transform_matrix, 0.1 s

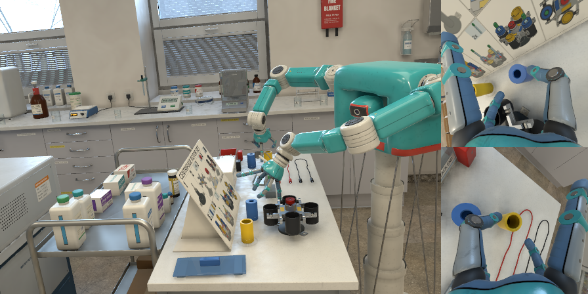R 282 -535 110, -40 -47 -79, -77 64 0, 58, tips 0 -36 123, 96 0 109, 0 35 123, -95 0 110. L 556 -27 107, 64 -11 -76, -18 -98 0, 58, tips 0 36 123, 96 0 109, 0 -36 124, -96 0 108. Base. Camera 1091 1239 679, -30 -91 -28, -94 33 -8
right matrix: -0.507 -0.765 -0.396 0.282 -0.602 0.644 -0.472 -0.535 0.616 -0.001 -0.788 0.110; gripper: 0.058; thumb: 0.000 -0.036 0.123; index: 0.096 0.000 0.109; middle: 0.000 0.035 0.123; ring: -0.095 0.000 0.110
left matrix: 0.745 -0.180 0.642 0.556 -0.140 -0.984 -0.114 -0.027 0.652 -0.005 -0.758 0.107; gripper: 0.058; thumb: 0.000 0.036 0.123; index: 0.096 0.000 0.109; middle: 0.000 -0.036 0.124; ring: -0.096 0.000 0.108
base: 0.000 0.000 0.000

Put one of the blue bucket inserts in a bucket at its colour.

right matrix: -0.510 -0.764 -0.395 0.282 -0.601 0.645 -0.472 -0.534 0.616 -0.004 -0.788 0.110; gripper: 0.057; ring: -0.097 0.000 0.108
left matrix: 0.741 -0.180 0.647 0.561 -0.142 -0.984 -0.112 -0.030 0.657 -0.009 -0.754 0.097; thumb: 0.000 0.035 0.123; index: 0.095 0.000 0.109; middle: 0.000 -0.036 0.123
